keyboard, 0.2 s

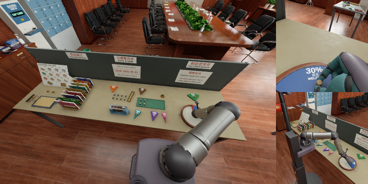R 657 908 448, 17 89 43, 99 -13 -10, 1, tips 15 35 124, 16 57 125, 6 45 62, -10 43 56, -22 42 51. Base. Head 8 51. Camera 1756, 0 78 63, 100 0 0

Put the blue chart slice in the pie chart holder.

> a2 w1 x1
